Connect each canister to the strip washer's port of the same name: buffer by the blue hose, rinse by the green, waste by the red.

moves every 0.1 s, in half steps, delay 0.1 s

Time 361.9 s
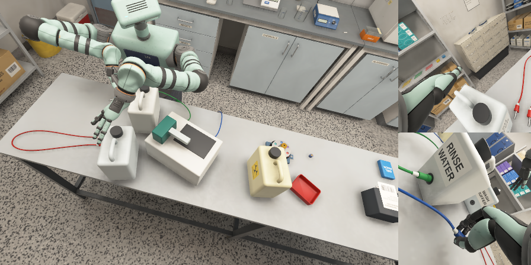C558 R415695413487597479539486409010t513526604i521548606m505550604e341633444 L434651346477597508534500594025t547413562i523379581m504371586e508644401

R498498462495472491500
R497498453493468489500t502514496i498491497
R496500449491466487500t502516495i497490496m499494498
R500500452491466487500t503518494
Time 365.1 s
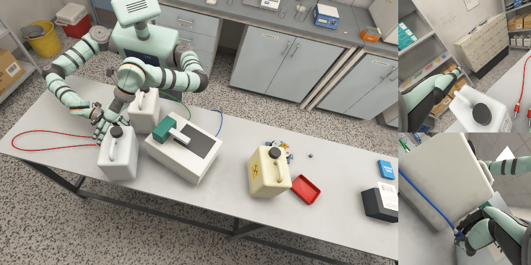C558 R432699370551584479585447494010t512526604i521547606m506550605e340683432 L434651346477597508534500594025t547413562i523379581m504371586e508644401

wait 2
R502498500
R502498498
R500498498
R500498496
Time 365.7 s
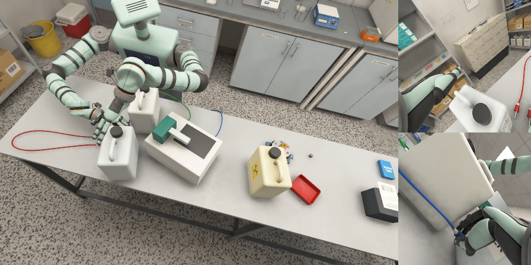C558 R432699370551584479585447494010t512526604i521547606m506550605e341683431 L434651346477597508534500594025t547413562i523379581m504371586e508644401

R500496496
R500496496t503513496
R500496496
R500496496
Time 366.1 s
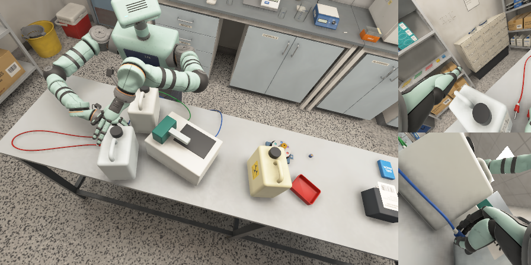C558 R432700368551584479585447494010t512526604i521547606m506550605e342683431 L434651346477597508534500594025t547413562i523379581m504371586e508644401

R498496496
R498498496
R500500496
R502500496t503514496m499495498
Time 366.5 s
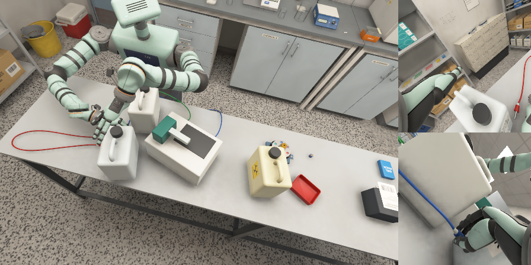C558 R432699367551584479585447494010t513526604i521548606m506550605e343683430 L434651346477597508534500594025t547413562i523379581m504371586e508644401

R502496496t503516495i497490496m499494498
R501494494t502518494i497489496m499493497
R499496494t502518493i497488495
R499498492
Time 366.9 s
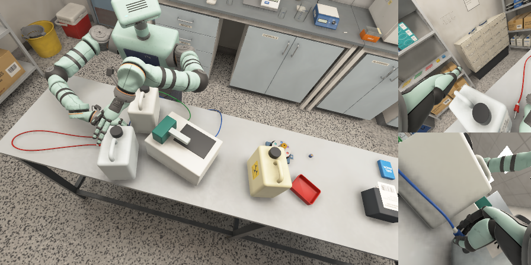C558 R433699366551584479585447494010t514526604i521548606m505549604e344683429 L434651347477597508534500594025t547413562i523379581m504371586e508644401

R499500490t501518493
Re506496497
hold
R500498502t499518493e504508498
